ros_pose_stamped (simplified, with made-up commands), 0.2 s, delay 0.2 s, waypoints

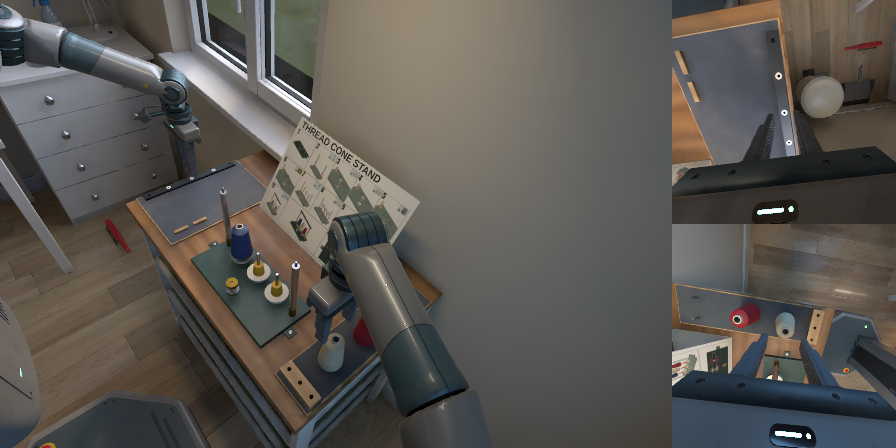R 552 -210 158, 0 1 -100, -100 -5 -1, 60. L 576 490 60, 0 0 -100, -4 100 0, 35. Base. Camera 269 -418 798, 52 46 -72, 75 -64 13
right_pose: {position: {x: 0.5524, y: -0.2096, z: 0.1576}, orientation: {x: -0.724, y: 0.690, z: 0.001, w: 0.004}}
right_gripper: {position: 0.0596}
left_pose: {position: {x: 0.5760, y: 0.4902, z: 0.0597}, orientation: {x: -0.021, y: 1.000, z: 0.001, w: 0.001}}
left_gripper: {position: 0.0350}
base: {forward: 0.0000, left: 0.0000, turn_left: 0.000}

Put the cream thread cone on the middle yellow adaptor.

right_pose: {position: {x: 0.5516, y: -0.2217, z: 0.1432}, orientation: {x: -0.720, y: 0.694, z: 0.001, w: 0.003}}
left_pose: {position: {x: 0.5763, y: 0.4907, z: 0.0592}, orientation: {x: -0.021, y: 1.000, z: 0.001, w: 0.000}}
base: {forward: 0.0000, left: -0.0001, turn_left: 0.000}
